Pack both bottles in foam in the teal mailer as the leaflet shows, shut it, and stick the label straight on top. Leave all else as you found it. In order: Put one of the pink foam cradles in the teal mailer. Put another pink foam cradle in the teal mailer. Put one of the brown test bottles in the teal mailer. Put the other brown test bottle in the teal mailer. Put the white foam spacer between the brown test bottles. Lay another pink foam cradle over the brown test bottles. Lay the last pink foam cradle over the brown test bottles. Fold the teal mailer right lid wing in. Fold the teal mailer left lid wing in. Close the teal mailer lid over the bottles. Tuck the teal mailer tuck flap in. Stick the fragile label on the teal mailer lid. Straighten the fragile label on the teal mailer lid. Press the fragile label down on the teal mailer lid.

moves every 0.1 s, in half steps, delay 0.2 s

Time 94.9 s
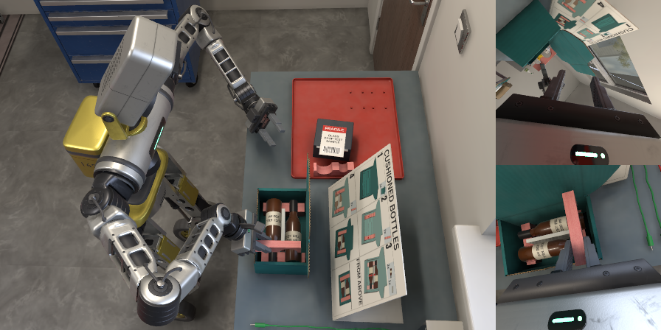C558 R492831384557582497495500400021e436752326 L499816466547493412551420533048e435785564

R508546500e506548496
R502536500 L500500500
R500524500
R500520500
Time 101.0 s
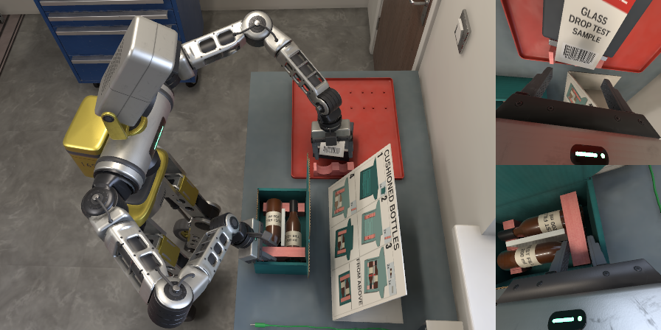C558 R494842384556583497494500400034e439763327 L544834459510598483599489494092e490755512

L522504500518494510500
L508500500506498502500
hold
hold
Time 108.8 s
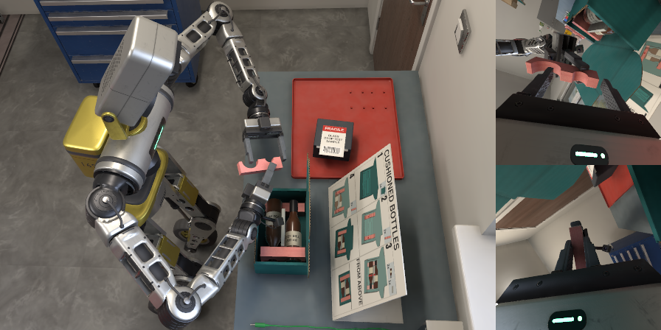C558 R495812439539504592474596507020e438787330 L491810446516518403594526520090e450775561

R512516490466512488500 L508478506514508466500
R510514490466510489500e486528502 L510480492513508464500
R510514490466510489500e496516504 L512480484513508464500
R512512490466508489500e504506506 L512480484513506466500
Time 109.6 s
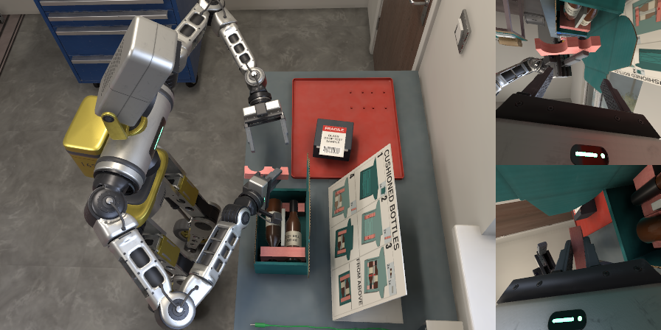C558 R500819435556541572489590458020e436793331 L495801447517528406596475510090e451770561

R510512488464504495500 L512480484513510464500
R510512488464504495500e530474516 L512482484513510466500
R508512490462502495500e534470517 L512482486515510466500
R508512488462500497500e534470521 L512480486515510466500
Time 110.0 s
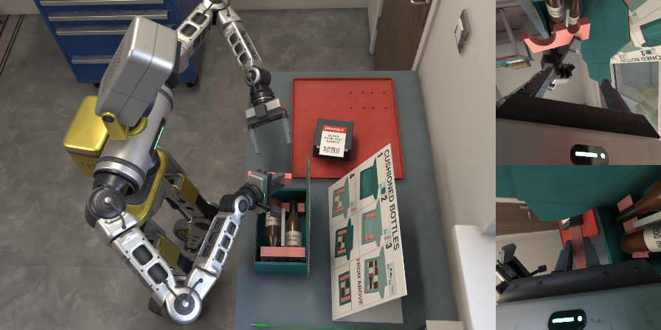C558 R502821432560554559491578438020e442789334 L497797444518533407588453501090e456767559

R508512488462500499500e534470523 L514482484516512468500
R508512486464500499500e532470526 L514482484516512468460
R508514486464500501500 L512480484515512466460
R508510486462500501500 L512480486515512466460e520478484
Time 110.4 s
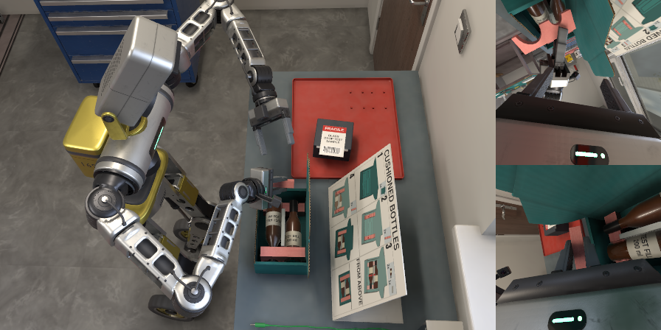C558 R504823430562566542493558419020e449783339 L500793441520539410574434487090e461763556

R508510488462498503500 L512482486516514468460e520476484
R508510488462498505500 L512482484516514468460
R508510486462498505500 L514482484516514468500
R508510486464498505500 L514480484516516468500
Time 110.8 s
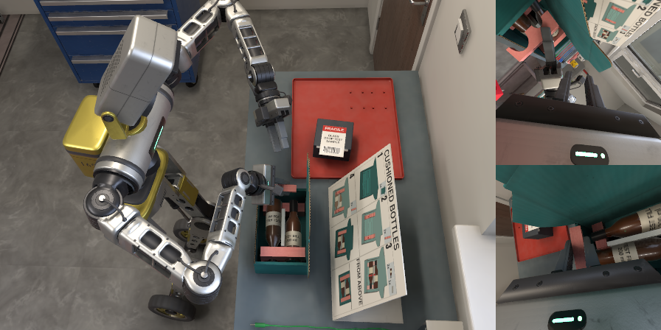C558 R506826427561576523493534406020e455777346 L502789438521544413553420472000e465758552

R508510486464498505500 L512480486516516470500
R506508486466498505500 L512480484516516470500
R504502492478498502500 L512480484518516470500
L512480484518516470500
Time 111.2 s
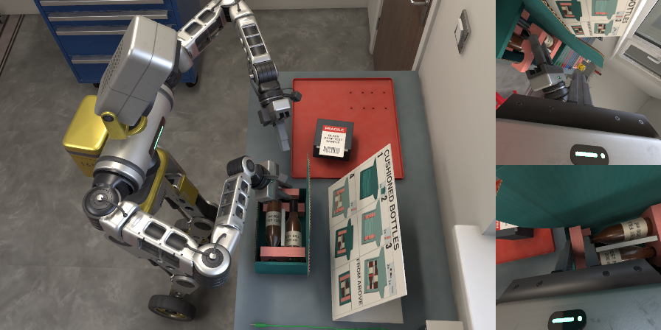C558 R507828424558581502494507400020e461772354 L505785434522549416530414458000e469755548

L512480484516516470500
L514482486516518470500
L512482486518518470500
L512480484518518470500
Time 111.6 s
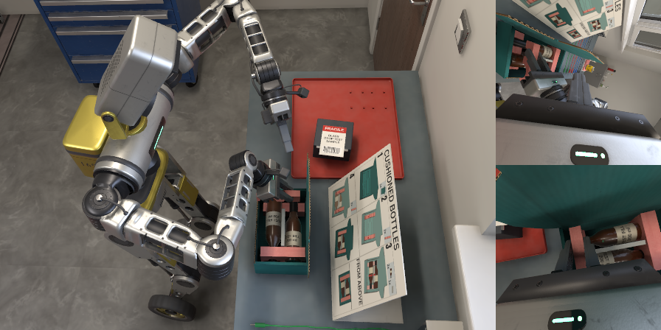C558 R507828423557582497494501400020e461771355 L508781431524554420504417445000e473751543

L512482484518520472500
L514484484518520472500
L514486484516520472500
L514490482516520472500e512480474
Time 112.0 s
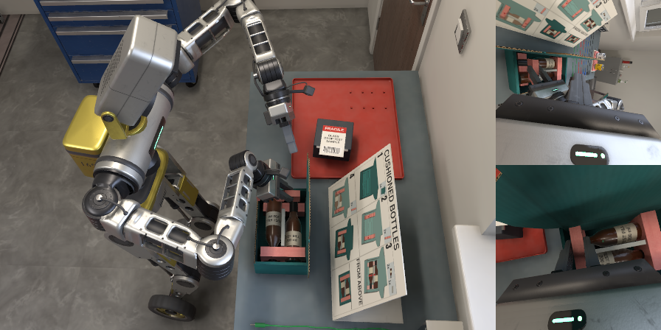C558 R508828423557582497494501400020e461771355 L511776427525560424475428435000e476748538

L514492482518520474500
R500500500 L514494482518520474500
L516496482518522474500
L516500482518522474500
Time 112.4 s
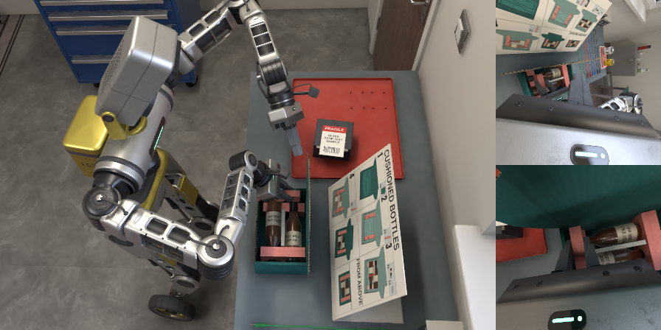C558 R508828423557582497494501400020e461772355 L513775424526564428455442432000e479744532

L516502480518522474500
L516506480518522474500
L516508480518524476500
L516508480520524476500
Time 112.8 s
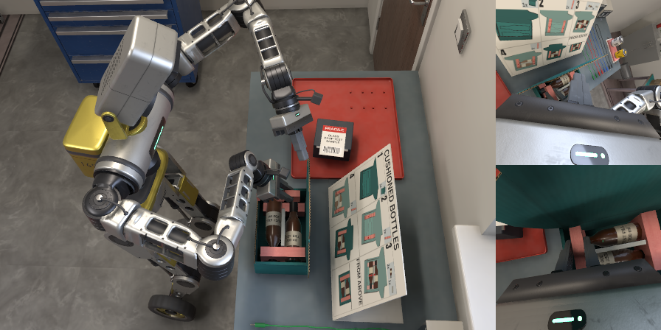C558 R508828423558582497494501400020e461772355 L517775420527568432434462435000e482742526

L518508480520524476500
L518508480518522476500
L518508480518522476500
L516508480518522478500
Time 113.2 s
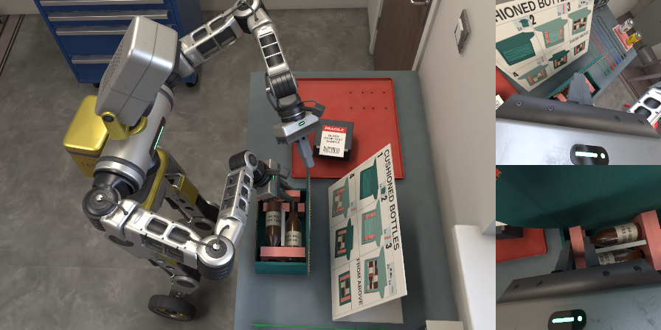C558 R507828423557582497494501400020e461772355 L520776415528572437418484445000e485742518

L510506486510514486500
hold
hold
L500500502500500500500
